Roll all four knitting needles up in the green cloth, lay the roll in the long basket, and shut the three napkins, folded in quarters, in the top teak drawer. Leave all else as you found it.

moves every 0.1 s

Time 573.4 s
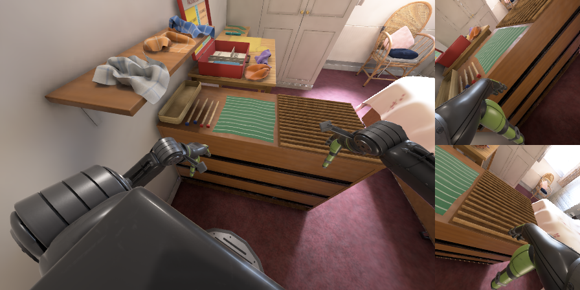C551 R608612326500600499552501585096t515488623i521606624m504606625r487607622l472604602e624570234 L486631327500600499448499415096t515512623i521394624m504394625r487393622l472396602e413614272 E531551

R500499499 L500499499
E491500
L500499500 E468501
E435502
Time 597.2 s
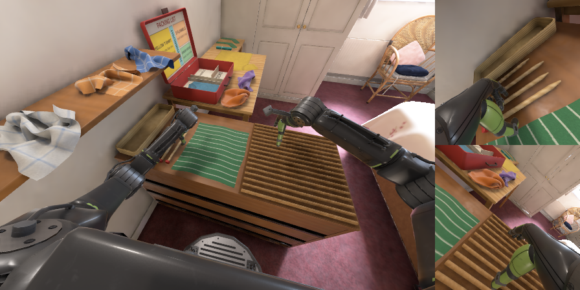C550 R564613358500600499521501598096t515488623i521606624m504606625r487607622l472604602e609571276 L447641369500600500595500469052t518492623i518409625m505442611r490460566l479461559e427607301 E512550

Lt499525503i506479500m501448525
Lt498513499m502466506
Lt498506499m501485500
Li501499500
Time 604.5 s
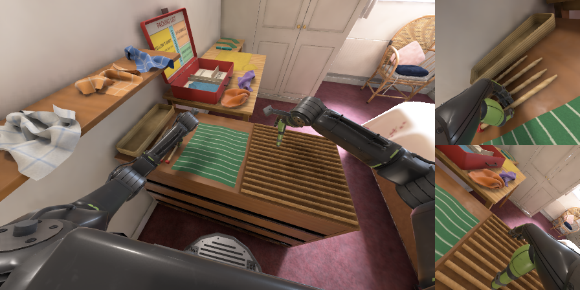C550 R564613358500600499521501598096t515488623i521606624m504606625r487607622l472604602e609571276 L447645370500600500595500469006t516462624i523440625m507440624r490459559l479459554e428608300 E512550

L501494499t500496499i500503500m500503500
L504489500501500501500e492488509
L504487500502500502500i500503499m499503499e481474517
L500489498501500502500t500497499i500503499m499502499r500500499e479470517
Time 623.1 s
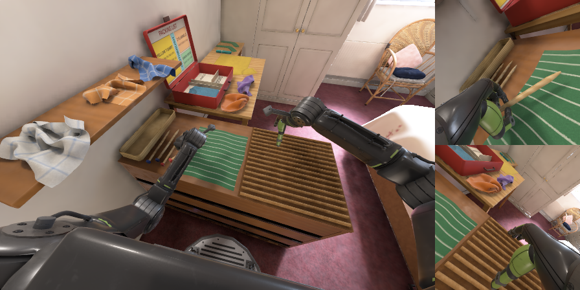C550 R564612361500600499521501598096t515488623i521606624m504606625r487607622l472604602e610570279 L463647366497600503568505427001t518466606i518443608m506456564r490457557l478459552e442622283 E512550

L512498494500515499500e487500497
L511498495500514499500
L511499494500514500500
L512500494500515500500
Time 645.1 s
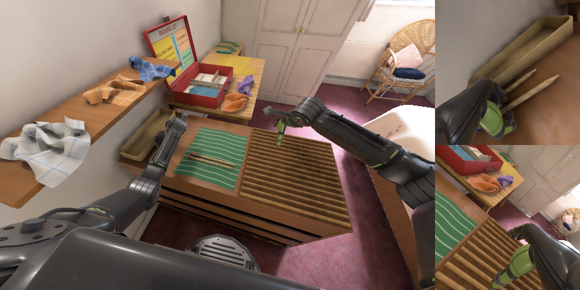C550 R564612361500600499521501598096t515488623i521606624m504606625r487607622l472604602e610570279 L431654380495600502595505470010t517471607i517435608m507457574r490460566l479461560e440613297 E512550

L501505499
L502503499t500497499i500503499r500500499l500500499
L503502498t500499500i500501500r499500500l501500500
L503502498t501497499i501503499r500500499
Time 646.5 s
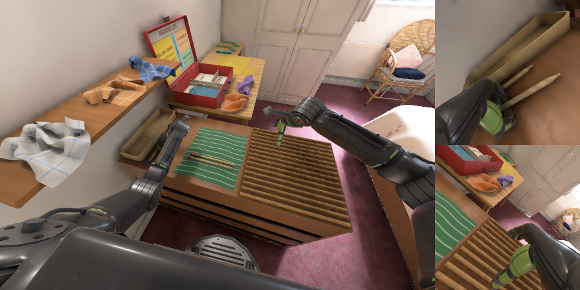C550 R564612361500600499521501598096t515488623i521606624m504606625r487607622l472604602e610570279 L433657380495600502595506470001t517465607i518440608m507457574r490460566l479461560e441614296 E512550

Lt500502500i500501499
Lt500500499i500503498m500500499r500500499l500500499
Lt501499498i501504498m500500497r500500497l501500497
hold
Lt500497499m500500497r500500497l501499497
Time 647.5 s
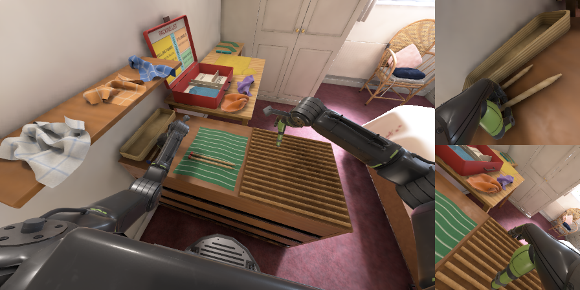C550 R564612361500600499521501598096t515488623i521606624m504606625r487607622l472604602e610570279 L433658380495600502595506470001t518465605i518442607m507457567r490460559l479460554e441614296 E512550

hold
hold
Lm500499499r500499499l500499499
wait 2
L500496499
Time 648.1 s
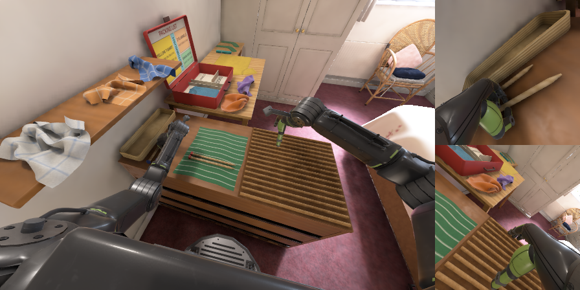C550 R564612361500600499521501598096t515488623i521606624m504606625r487607622l472604602e610570279 L433658380495600502595506470001t518465605i518442607m507456564r490458557l478458552e441614296 E512550

L500494499
L500491499
L501489499
L501489499
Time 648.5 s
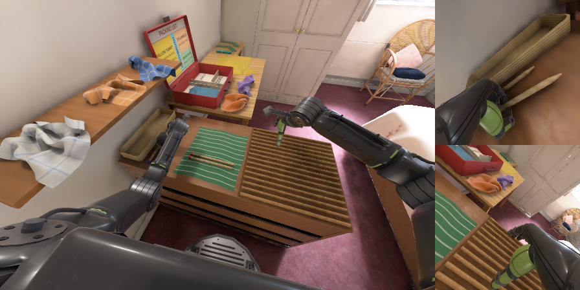C550 R564612361500600499521501598096t515488623i521606624m504606625r487607622l472604602e610570279 L433655379495600502595505470001t517465606i518442608m507456564r490458557l478458552e441614296 E512550

L501489499
L501490499
L502492499
L503493498500501500500
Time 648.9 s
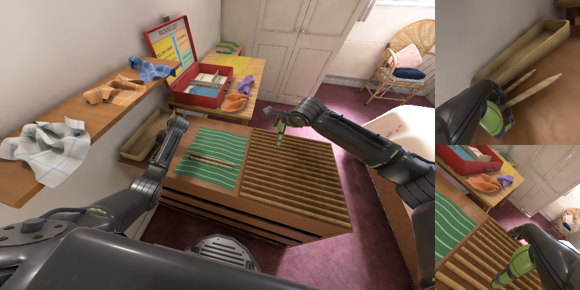C550 R564612361500600499521501598096t515488623i521606624m504606625r487607622l472604602e610570279 L433651379495600502595506470001t517465606i518442608m507456564r490458557l478458552e441614297 E512550

L505493497499503500500
L508494496499505500500
L511495496500506500500
L513495496500508499500
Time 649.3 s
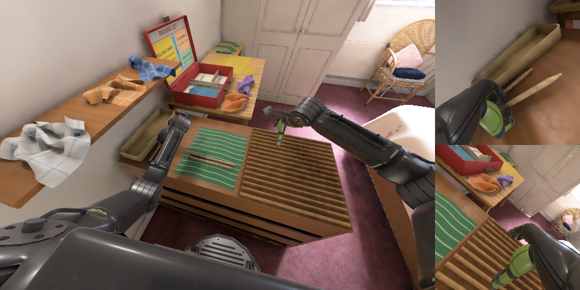C550 R564612361500600499521501598096t515488623i521606624m504606625r487607622l472604602e610570279 L437649378495600502593505464001t517465606i518442608m507456564r490458557l478458552e441615295 E512550

L515495495500511499500
L517495494500512499500
L518495494499513499500
L519495494499514499500e496504495
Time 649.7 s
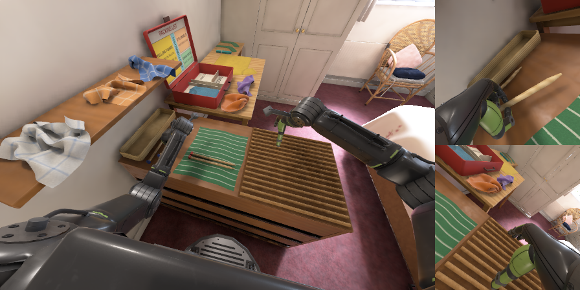C550 R564612361500600499521501598096t515488623i521606624m504606625r487607622l472604602e610570279 L444647376497600502585504448001t517465606i518442608m507456564r490458557l478458552e441617292 E512550

L520496494499514499500e495504495
L520496494499515499500
L520497493500515499500
L520497493500515499500
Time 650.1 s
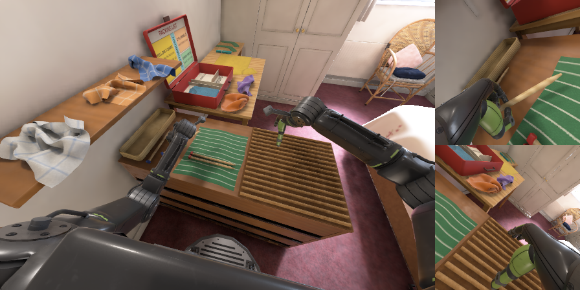C550 R564613360500600499520501598096t515488623i521606624m504606625r487607622l472604602e611570278 L452646372498600501574502433001t517465606i518442608m507456564r490458557l478458552e440619287 E512550

L520497494499515499500
L518498495499514499500
L517499495499513499500
L517499494500513499500
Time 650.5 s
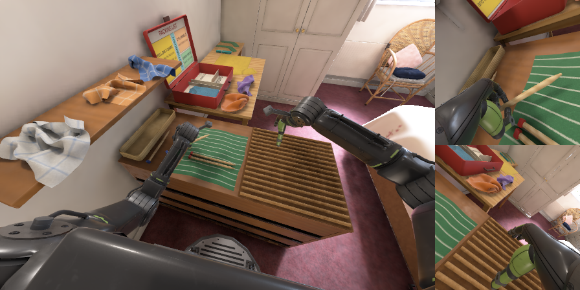C550 R564613360500600499520501598096t515488623i521606624m504606625r487607622l472604602e611570279 L462646370499600500556500417001t517465606i518442608m507456564r490458557l478458552e439620285 E512550

L516499495500513500500
L517499495499514500500
L517500494499515499500
L517500494499515499500
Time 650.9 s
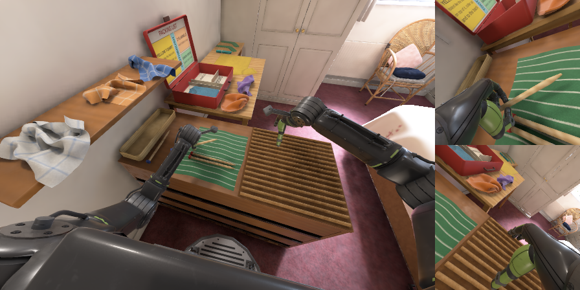C550 R564612361500600499521501598096t515488623i521606624m504606625r487607622l472604602e610570279 L469645369500600499536499407001t517465606i518442608m507456564r490458557l478458552e437620286 E512550

L518500494499515500500
L519500495499516500500
L518501495499516499500
L518501494499516499500e495497502
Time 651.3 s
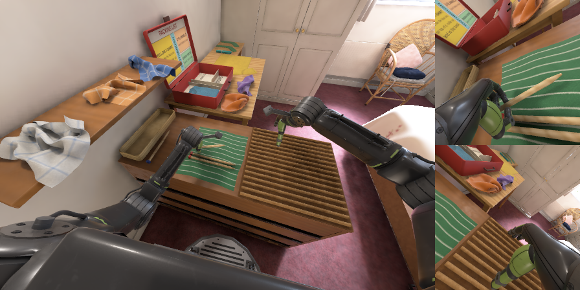C550 R564612361500600499521501598096t515488623i521606624m504606625r487607622l472604602e610570279 L477646367499600497513497401001t517465606i518442608m507456564r490458557l478458552e436620286 E512550

L517501494499515500500
L516501495499515500500
L515502495499514499500
L514502495499512500500
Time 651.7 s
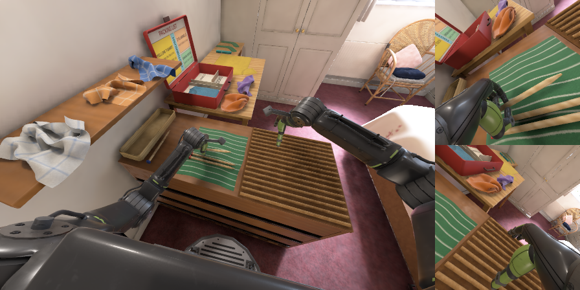C550 R564612361500600499521501598096t515488623i521606624m504606625r487607622l472604602e610570279 L484647365499600496493496400001t517465606i518442608m507456564r490458557l478458552e434619287 E512550

L513502496499511500500
L511502497499510499500
L509502497499508500500
L507503497499506500500
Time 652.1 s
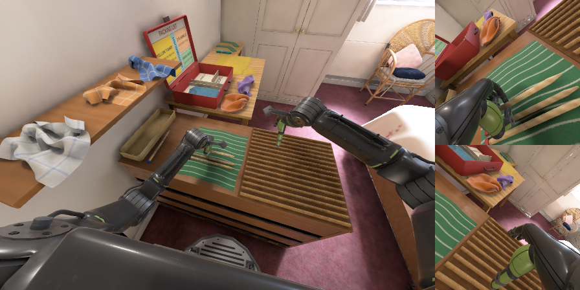C550 R564612361500600499521501598096t515488623i521606624m504606625r487607622l472604602e610570279 L489649364498600494476494403001t517465606i518442608m507456564r490458557l478458552e435619288 E512550

L505503498499505500500
L503504499
L501505499499501500500
L501506498
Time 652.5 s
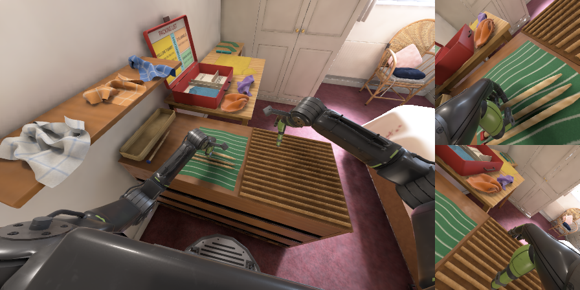C550 R564612361500600499521501598096t515488623i521606624m504606625r487607622l472604602e610570279 L491651363497600493471492405001t517465606i518442608m507456564r490458557l478458552e435618288 E512550

L501507499500501500500
L501506499500501500500
L500504499
L500502499
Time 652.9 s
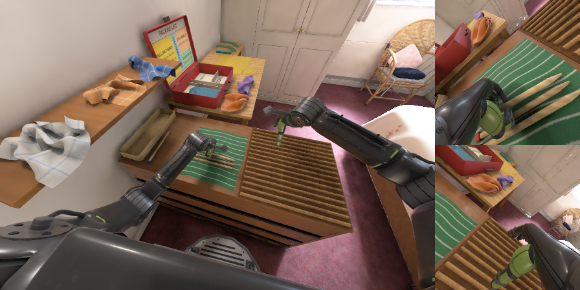C550 R564612361500600499521501598096t515488623i521606624m504606625r487607622l472604602e610570279 L491654363497600492470492405001t517465606i518442608m507456564r490458557l478458552e435619288 E512550

hold
hold
hold
L499498498500499500500t502492497i502508496m500500502r499499501l501501501
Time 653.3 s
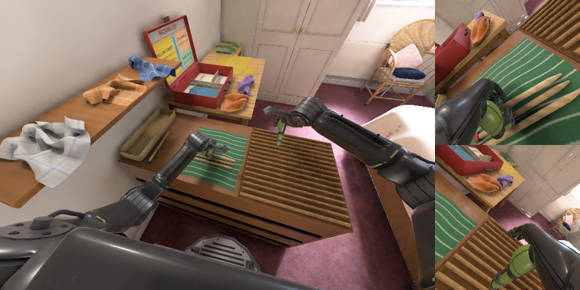C550 R564612361500600499521501598096t515488623i521606624m504606625r487607622l472604602e610570279 L492655363497600492470492405001t517465606i518442608m507456564r490458557l478458552e436619288 E512550

L498498497500497500500t502491496m500500501r500500501
Lt500497499i500503499r501500500l500499500
Lt499502500i499499500m500500499r500500499l500499499
Lt499504500i499496500r500500499
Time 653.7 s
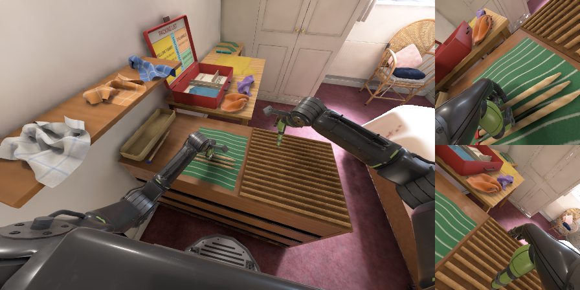C550 R564612361500600499521501598096t515488623i521606624m504606625r487607622l472604602e610570279 L491654362497600492473492404003t517466606i518441608m507456565r490458558l478458552e436619287 E512550

Lt500505500i500495500
Lt500506501i499494500m500501504r500500502l500502502
Lt500503501m500500506r500500504l500501503
Lm500501507r500501503l500501504
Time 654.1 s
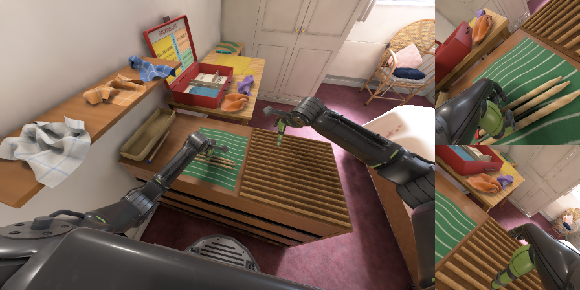C550 R564612361500600499521501598096t515488623i521606624m504606625r487607622l472604602e610570279 L491654362497600492473492404011t517472606i518435608m507456568r491458560l478460554e436619287 E512550

Lm499500505
Lm499500503r499500502
Lm500500502r499500502l500500502
Lr500500502
Lr500500502l500500502
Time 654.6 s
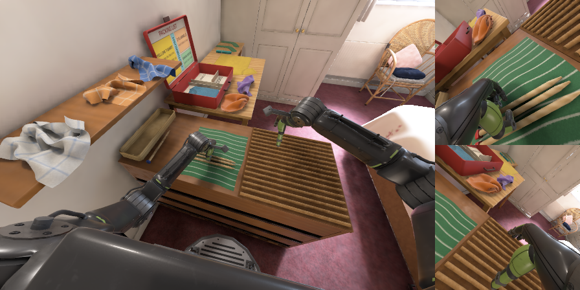C550 R564612361500600499521501598096t515488623i521606624m504606625r487607622l472604602e610570279 L491654362497600492473492404011t517471607i517435608m506457573r490459563l478460557e436619287 E512550

L500498499r500500502
L499495499r500500502
L499492500l501501501
L498491500r500501501
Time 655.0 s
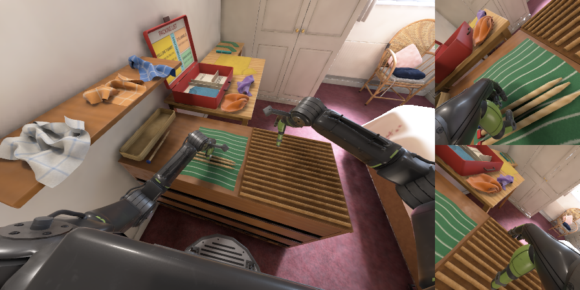C550 R564612361500600499521501598096t515488623i521606624m504606625r487607622l472604602e610570279 L491652362497600492473492404011t517471607i517435608m506457574r490459565l478461559e436619288 E512550

L498490500
L498490500
L498492500
L499495499
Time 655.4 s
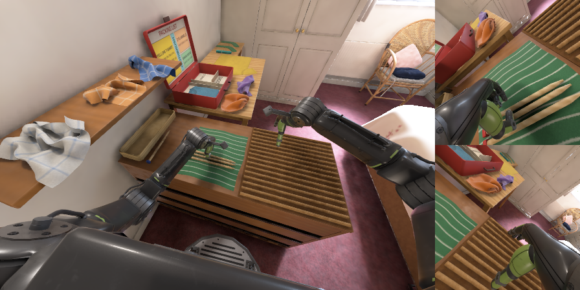C550 R564612361500600499521501598096t515488623i521606624m504606625r487607622l472604602e610570279 L490649363497600492473492404011t517471607i517435608m506457574r490460566l479461560e435618288 E512550

L499498499
hold
hold
L500499499e505502499
Le514506494
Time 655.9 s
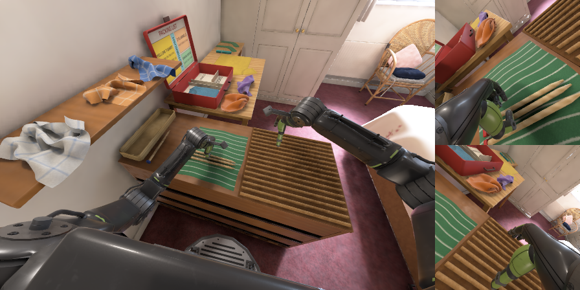C550 R564612361500600499521501598096t515488623i521606624m504606625r487607622l472604602e610570279 L490649363497600492473492404011t517471607i517435608m506457574r490460566l479461560e436619288 E512550

Le522509489
Le525509488
Le522506490
hold
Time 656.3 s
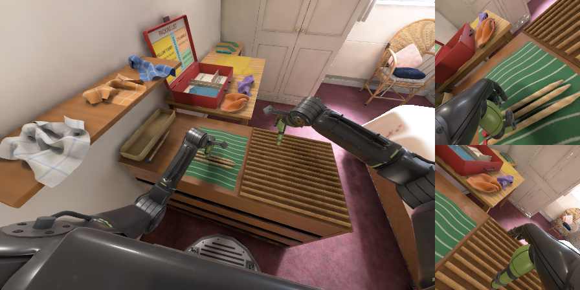C550 R564612361500600499521501598096t515488623i521606624m504606625r487607622l472604602e610570279 L490649363498600492473492404011t517471607i517435608m506457574r490460566l479461560e445622283 E512550

hold
hold
hold
L492498501501500501500t500499499i500501499e491498503
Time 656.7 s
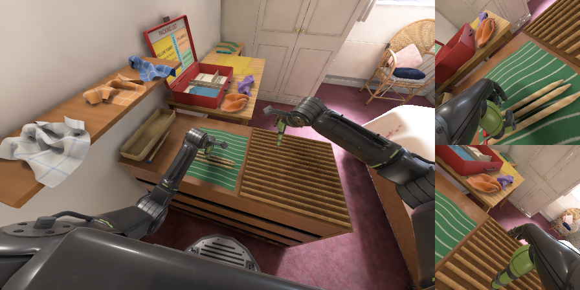C550 R564612361500600499521501598096t515488623i521606624m504606625r487607622l472604602e610570279 L490649363497600492473492404011t517471607i517435608m506457574r490460566l479461560e445622283 E512550

L484497503502500503500t501496498i501504498m500500499r500500499l500500499e481496506
L478497504502500504500t500497499i500503499m500499500r500499500l501500500e480496505
L475496505503500504500t501494498i501506498m500500498r500499498l500500498
L473496506503500504500t500499500i500501500m500500501r500500501l500500501
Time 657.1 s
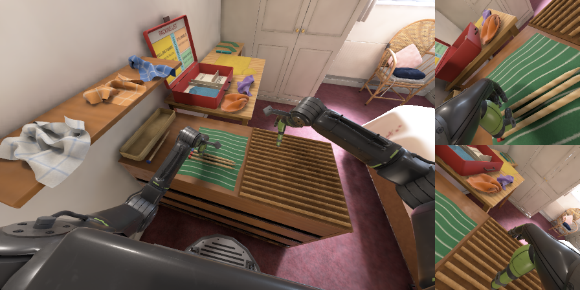C550 R564612361500600499521501598096t515488623i521606624m504606625r487607622l472604602e610570279 L480648365491600496473494404003t518466604i518440606m507457572r490459565l479461558e438621284 E512550

L471496506504500505500t501495498i501505498m500500498r500500498l500500498
L469496506504500506500t500502501i500500501m500500501r500500501l500500501
L468496507504500506500t500497499i501504499m500500499r500500499l500500499
L467496507504500506500t499501501i499499501m500500502r500500501l500500501
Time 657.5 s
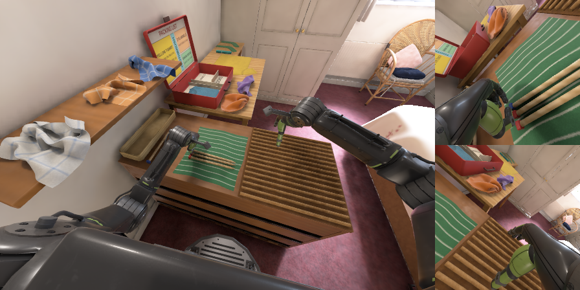C550 R564612361500600499521501598096t515488623i521606624m504606625r487607622l472604602e610570279 L466647369483598502474497404000t518465604i519442606m507457572r490460565l478461558e430620284 E512550

L467496506504500506500t500496499i500504499m500500499r500500499l501500499
L468496506503500506500t500500501i500500501m500500501r500500501l501500501
L469497506503500505500t500496499i500504499m500500499r500500499l500500499
L471497506503500505500t500500501i500500501m500500502r500500501l500500501
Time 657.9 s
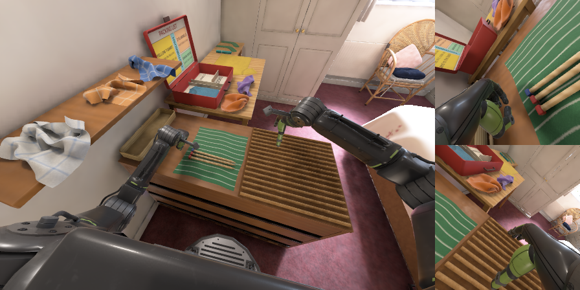C550 R564612361500600499521501598096t515488623i521606624m504606625r487607622l472604602e610570279 L452646372475597507473500404000t518462604i519444606m507457573r490460565l479461558e422618282 E512550

L473498506502500505500t500496499i500504499m500500499r500500499l500500499
L473499506502500504500t500501501i500500501m500500501r500500501l500500501
L474500505502500504500t500502502i500498502r500500501
L474502504501500504500
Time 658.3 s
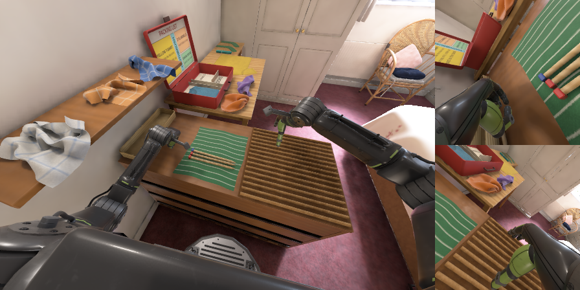C550 R564612361500600499521501598096t515488623i521606624m504606625r487607622l472604602e610570279 L440646375468594509473500404000t518463606i519444607m507457574r490460566l478461559e416616281 E512550

L474502505501500504500
L474502506501500504500
L474503505502500504500t500499500
L475504505502499504500
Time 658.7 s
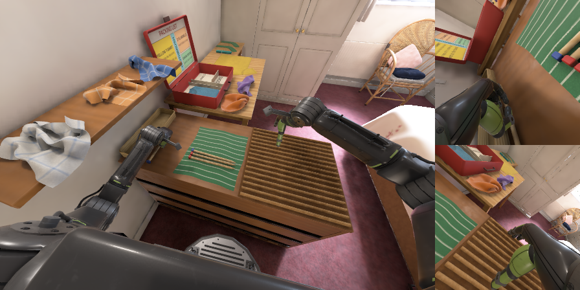C550 R564612361500600499521501598096t515488623i521606624m504606625r487607622l472604602e610570279 L429647377463592510474500404000t518463606i519443608m507457574r490460566l478461559e411614281 E512550

L477504504501499504500
L480503504501500503500
L482502503501500503500i500501500
L485502502
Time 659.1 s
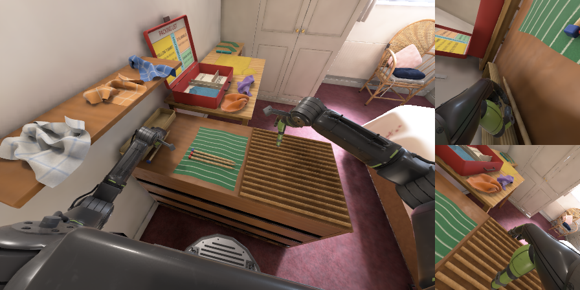C550 R564612361500600499521501598096t515488623i521606624m504606625r487607622l472604602e610570279 L420649379458590511474500403000t518463606i519443608m507457574r490460566l478461559e408612280 E512550

L489501502501500502500
L494500500
hold
hold
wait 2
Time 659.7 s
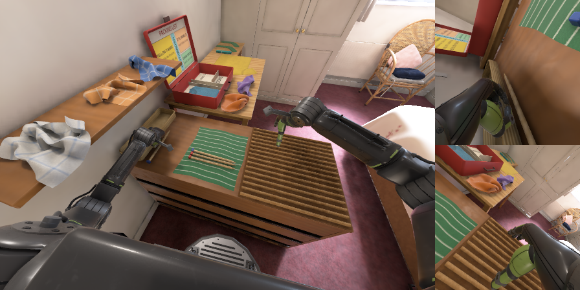C550 R564612361500600499521501598096t515488623i521606624m504606625r487607622l472604602e610570279 L418650380457590512474500403000t518463606i519444608m507457574r490460566l478461559e407612280 E512550

hold
hold
L501498499
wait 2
L501499500
hold
L498500500
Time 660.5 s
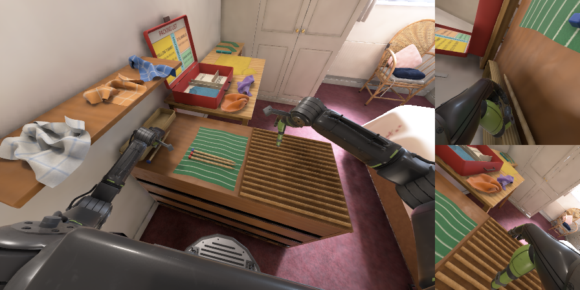C550 R564612361500600499521501598096t515488623i521606624m504606625r487607622l472604602e610570279 L418650380457590512474500403000t518463606i519444608m507457574r490460566l478461559e407612280 E512550

L494502501
L492504501
L492505501
L494507501
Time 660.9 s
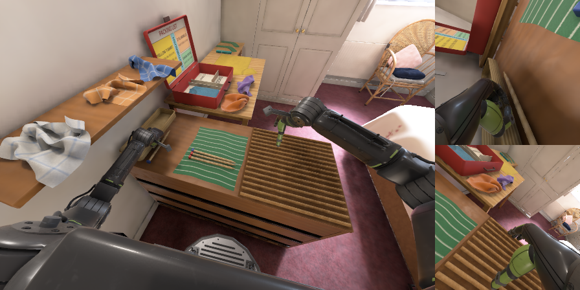C550 R564612361500600499521501598096t515488623i521606624m504606625r487607622l472604602e610570279 L415652381457590512474500403000t518463606i519444608m507457574r490460566l478461559e406611280 E512550

L497507500
L499507500
L500506499
L501505498
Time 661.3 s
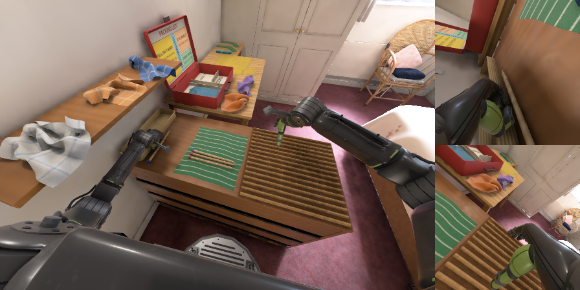C550 R564612361500600499521501598096t515488623i521606624m504606625r487607622l472604602e610570279 L414654381457589513474501403000t518463606i519444608m507457574r490460565l478461559e407612280 E512550

L503505498
L505505497r499500501
L508506496
L510506495
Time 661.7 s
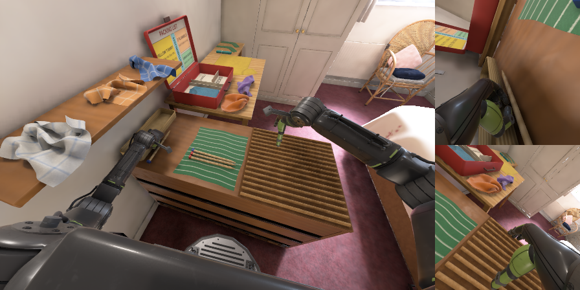C550 R564612361500600499521501598096t515488623i521606624m504606625r487607622l472604602e610570280 L415654382457589513474502403000t518463606i519444608m507457574r490460566l478461559e408612280 E512550

L512506494498501499500
L514506493497501498500
L515506493497501498500
L515505493497501497500
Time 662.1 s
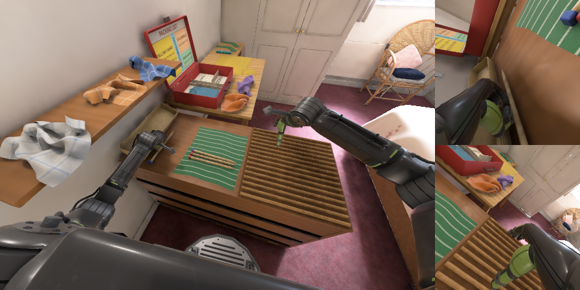C550 R564612361500600499521501598096t515488623i521606624m504606625r487607622l472604602e610570280 L420655380459590513474502404000t517462606i519444608m507457574r490460566l478461559e409614279 E512550

L515504493497502497500
L512500495499501497500
L509498496499501498500
L507498497
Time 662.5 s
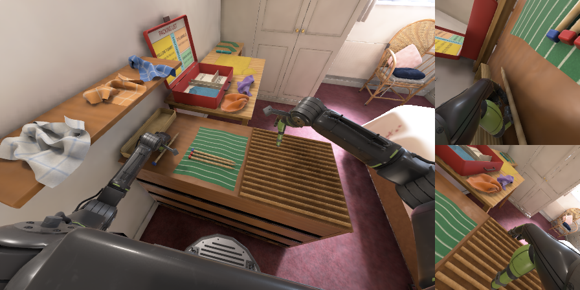C550 R564612361500600499521501598096t515488623i521606624m504606625r487607622l472604602e610570279 L426656377463592511472500404000t518462606i519444608m507457574r490460566l478461559e410615278 E512550

L504498498500500499500
hold
hold
hold
L500495500t500501500i500499500
